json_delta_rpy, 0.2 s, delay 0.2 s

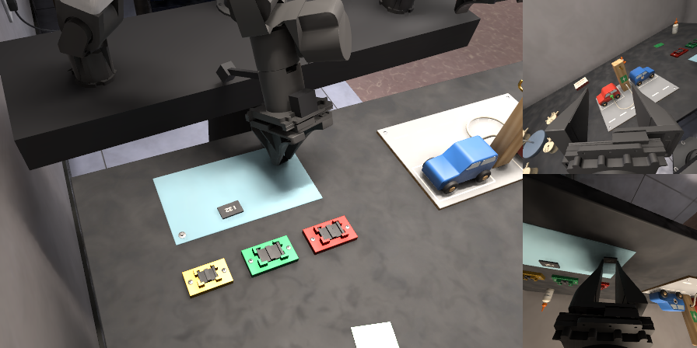R 298 -87 16, 46 8 -88, -18 98 0, 22. L 281 315 199, 91 -34 -25, -41 -88 -26, 75. Camera 680 -345 522, -55 33 -77, 44 89 6

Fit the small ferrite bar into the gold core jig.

{"right": {"position": {"x": 0.0, "y": 0.2, "z": 3.8}, "rotation": {"roll": 0.3, "pitch": -0.3, "yaw": -0.1}, "grip": 0.26}}
